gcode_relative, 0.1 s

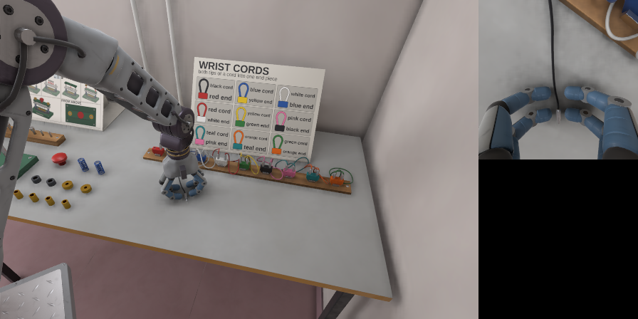R 739 276 -3, -1 -5 -100, 99 -16 -1, 17, tips 19 -17 130, 18 17 129, -18 17 131, -18 -18 131. Camera 601 -259 622, 38 63 -67, 87 -49 3

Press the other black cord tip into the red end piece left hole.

G91 G1 X0.0 Y0.1 Z0.0 A0.0 B0.0 C0.0 S14.8
M100 (thumb) 0.0 3.5 -0.3
M100 (index) 0.0 -3.6 -0.4
M100 (middle) 0.0 -4.0 0.0
M100 (ring) 0.0 4.0 0.0
